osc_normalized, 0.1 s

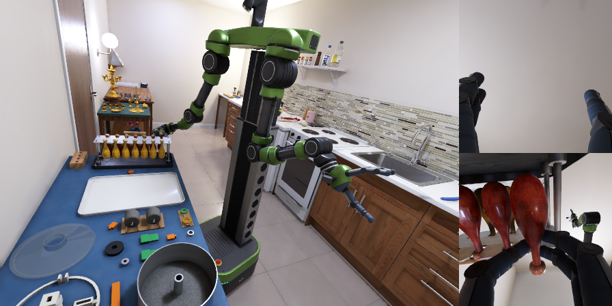R 288 -465 125, 30 96 0, -96 30 -1, 9, tips 0 -14 144, 12 14 146, -12 10 146. L 192 730 377, 22 97 8, 2 8 -100, 126, tips 0 75 145, 12 -74 147, -12 -74 147. Base. Camera 864 795 652, -65 -66 -39, -75 65 15

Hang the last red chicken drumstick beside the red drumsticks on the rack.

[0.000, 0.000, 0.000, 0.000, 0.000, 0.000, 1.00, 0.000, 0.000, 0.000, 0.000, 0.000, 0.000, 0.000, 0.000, 0.000, 0.000, 0.000, 0.000, 0.000, 0.000, 0.000, -1.00, 0.000, 0.000, 0.000, 0.000, 0.000, 0.000, 0.000, 0.000, 0.000, 0.000, 0.000, 0.000]
